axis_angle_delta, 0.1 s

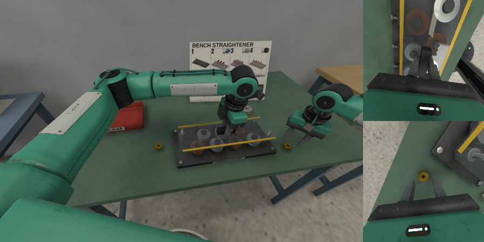R 561 -350 52, 0 1 -100, 44 90 1, 42. L 525 -82 95, 0 0 -100, -94 -35 0, 22. Camera 135 13 526, 68 13 -72, 19 -98 0

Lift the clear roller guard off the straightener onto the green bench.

right position: 0.0 0.0 0.0
left position: 0.0 0.0 0.0; gripper: 0.8
